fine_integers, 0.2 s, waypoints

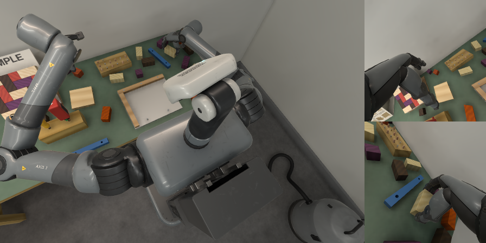R 669 -276 60, 3 2 -100, 87 49 3, 68, tips 17 5 124, 27 89 125, 6 89 124, -13 40 61. L 564 223 331, 0 0 -100, -100 0 0, 96, tips 17 13 122, 29 -106 123, 6 -107 125, -13 -41 67. Base. Camera -43 147 905, 30 -28 -91, -49 -87 10
66911,-27625,6047,15819,26967,469,6771,1678,521,12366,2746,8945,12481,560,8939,12422,-1324,4044,6139,56424,22331,33131,22204,-22212,-19,9600,1692,1296,12185,2906,-10599,12348,560,-10691,12459,-1313,-4053,6674,0,0,0

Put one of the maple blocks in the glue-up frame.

65678,-25236,9428,14514,27709,478,5281,1773,1829,12365,2747,8273,12514,560,8257,12363,-1322,4047,5918,56346,22345,33182,22203,-22223,-5,9600,1695,1268,12195,2906,-10599,12348,560,-10691,12459,-1294,-4055,6663,-1,0,-2
